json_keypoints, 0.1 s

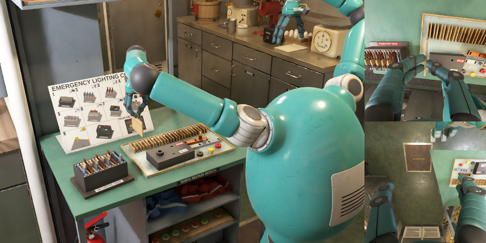R 328 -271 457, 0 0 -100, 0 100 0, 126, tips 0 -75 146, 12 74 147, -12 74 147. L 510 356 214, 5 5 -100, -2 -100 -5, 0, tips 0 9 145, 12 -8 147, -12 -8 147. Base. Camera -717 938 843, 75 -49 -45, -55 -83 -1
{"right": {"points": [328.7, -271.0, 577.0, 328.4, -343.8, 456.9, 328.5, -197.7, 457.2], "thumb": [0.0, -74.9, 145.6], "index": [11.5, 73.6, 146.7], "middle": [-11.5, 73.6, 146.7]}, "left": {"points": [504.3, 349.9, 333.3, 509.9, 345.7, 213.1, 510.2, 365.7, 214.1], "thumb": [0.0, 9.0, 145.1], "index": [11.5, -7.5, 146.8], "middle": [-11.5, -7.7, 146.6]}, "base": [0.0, 0.0, 0.000]}

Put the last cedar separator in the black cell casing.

{"right": {"points": [328.7, -270.7, 577.0, 328.4, -343.7, 457.0, 328.6, -197.6, 457.1]}, "left": {"points": [478.4, 400.7, 333.4, 485.6, 396.3, 213.3, 485.5, 416.3, 214.2], "thumb": [0.0, 0.1, 140.5], "index": [11.5, 0.6, 143.6], "middle": [-11.5, -0.8, 143.2]}}
